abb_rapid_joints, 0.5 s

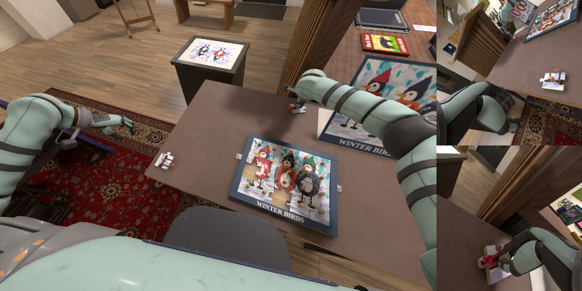R joints 78 39 -76 57 68 -78 104, 689 -263 24, 0 0 -100, 82 -57 0, 5, tips 13 28 104, 20 46 106, 5 45 105. L joints -10 63 25 120 112 -86 -1, 368 387 112, 0 0 -100, -77 64 0, 27, tips 13 -20 104, 20 -59 105, 5 -59 106. Torso joints 221. Camera 144 -6 529, 48 12 -87, 18 -98 -4
T_ROB_R: MoveAbsJ [78.3,39.0,-76.3,57.2,68.3,-77.9,104.2], vmax, fine, tool0;
T_ROB_R: g_MoveTo 4.9;
T_ROB_R: Set_thumb [13.2,28.2,104.0];
T_ROB_R: Set_index [19.8,46.1,105.5];
T_ROB_R: Set_middle [5.5,45.4,105.3];
T_ROB_L: MoveAbsJ [-10.0,62.8,25.5,119.8,112.1,-86.4,-1.1], vmax, fine, tool0;
T_ROB_L: g_MoveTo 26.8;
T_ROB_L: Set_thumb [13.1,-19.7,104.4];
T_ROB_L: Set_index [19.6,-58.9,104.9];
T_ROB_L: Set_middle [5.5,-59.1,105.5];
Set_torso [220.9];

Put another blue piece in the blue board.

T_ROB_R: MoveAbsJ [80.8,43.8,-76.9,64.8,71.6,-79.9,103.4], vmax, fine, tool0;
T_ROB_R: g_MoveTo 0.0;
T_ROB_R: Set_thumb [13.3,35.1,102.2];
T_ROB_R: Set_index [18.9,42.3,104.2];
T_ROB_R: Set_middle [4.8,42.6,103.7];
T_ROB_L: MoveAbsJ [-10.0,62.7,25.5,119.8,112.0,-86.4,-1.1], vmax, fine, tool0;
T_ROB_L: g_MoveTo 27.2;
T_ROB_L: Set_thumb [13.1,-19.8,104.4];
T_ROB_L: Set_index [19.6,-59.0,104.9];
T_ROB_L: Set_middle [5.5,-59.2,105.5];
